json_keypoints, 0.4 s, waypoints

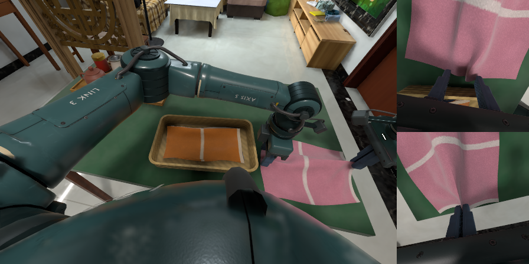R 381 -351 74, -1 -1 -100, 100 -3 -1, 3. L 383 -129 32, 0 0 -100, -100 3 0, 46. Base. Head 12 52. Camera 103 16 455, 60 13 -79, 21 -98 0
{"right": {"points": [381.8, -349.9, 193.8, 369.6, -350.3, 73.9, 392.2, -351.1, 73.7]}, "left": {"points": [383.3, -129.1, 152.0, 350.5, -127.9, 32.0, 416.2, -130.2, 32.0]}, "base": [0.0, 0.0, 0.000], "head": [0.210, 0.907]}

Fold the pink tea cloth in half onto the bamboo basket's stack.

{"right": {"points": [382.6, -348.8, 214.2, 369.4, -349.2, 94.3, 394.1, -350.0, 94.1]}, "left": {"points": [383.4, -129.3, 152.0, 350.5, -128.0, 32.0, 416.2, -130.2, 32.0]}}
